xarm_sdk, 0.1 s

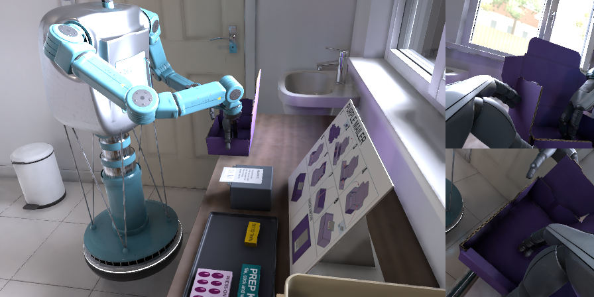R 525 -39 32, 6 -28 -96, -14 95 -28, 89, tips 15 -7 124, 21 97 126, 5 98 126. L 441 152 72, 46 -79 -41, -87 -32 -37, 87, tips 15 4 124, 21 -98 125, 4 -98 125. Base. Camera 870 -1091 586, -30 84 -46, 95 32 -4
right.set_servo_cartesian([525.1, -38.6, 31.6, -163.5, 0.7, -171.2])
right.set_gripper_position(789)
right.move_thumb(15.0, -6.6, 124.2)
right.move_index(20.8, 97.5, 125.8)
right.move_middle(5.0, 97.6, 125.6)
left.set_servo_cartesian([440.9, 151.7, 71.8, -138.0, -56.6, -106.5])
left.set_gripper_position(772)
left.move_thumb(14.8, 4.5, 124.4)
left.move_index(21.3, -97.8, 125.4)
left.move_middle(4.1, -97.5, 125.3)
base.move(0.0, 0.0, 0.0)

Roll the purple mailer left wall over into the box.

right.set_servo_cartesian([523.1, -45.3, 18.7, -161.3, -0.4, -171.1])
right.set_gripper_position(657)
right.move_thumb(15.0, -2.6, 125.2)
right.move_index(20.5, 98.4, 126.0)
right.move_middle(5.0, 95.6, 125.6)
left.set_servo_cartesian([441.7, 151.0, 70.8, -138.3, -56.6, -106.4])
left.set_gripper_position(770)
left.move_thumb(14.7, 4.5, 124.3)
left.move_index(21.6, -97.2, 125.4)
left.move_middle(4.1, -97.4, 125.3)
base.move(0.1, 0.0, 0.0)
